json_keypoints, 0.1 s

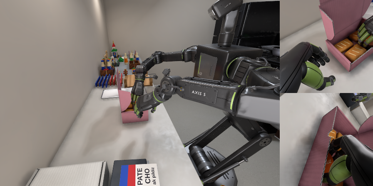R 485 -73 866, 20 -4 -98, 13 99 -2, 52, tips 15 13 125, 21 78 125, 4 80 126, -12 73 122, -27 75 109. L 455 157 956, -11 -39 -91, -97 25 1, 36, tips 15 -22 124, 21 -73 125, 4 -72 126, -13 -73 121, -28 -74 109. Base. Camera 518 688 1312, -6 -90 -44, -99 9 -5
{"right": {"points": [461.0, -68.3, 983.7, 480.1, -108.9, 866.8, 489.6, -38.0, 865.6], "thumb": [15.1, 12.7, 124.6], "index": [20.8, 78.2, 125.4], "middle": [3.9, 80.3, 125.6], "ring": [-12.4, 73.5, 121.8], "little": [-27.4, 75.3, 109.2]}, "left": {"points": [468.5, 204.2, 1065.5, 428.4, 163.9, 956.2, 482.4, 150.0, 955.8], "thumb": [15.1, -21.6, 124.5], "index": [20.6, -72.6, 125.0], "middle": [3.7, -72.1, 125.5], "ring": [-12.6, -72.9, 121.4], "little": [-27.9, -74.3, 108.9]}, "base": [0.0, 0.0, 0.000]}

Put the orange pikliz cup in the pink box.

{"right": {"points": [460.9, -68.2, 983.9, 479.5, -113.7, 867.1, 490.3, -33.1, 865.8], "thumb": [15.1, 7.7, 124.6], "index": [20.9, 84.9, 125.4], "middle": [3.9, 86.9, 125.7], "ring": [-12.5, 82.6, 121.8], "little": [-27.4, 84.4, 109.2]}, "left": {"points": [468.3, 204.2, 1065.6, 428.1, 164.0, 956.2, 482.5, 150.0, 955.8], "thumb": [15.2, -21.3, 124.0], "index": [20.6, -72.5, 125.0], "little": [-27.8, -74.5, 108.9]}, "base": [0.1, 0.0, 0.000]}
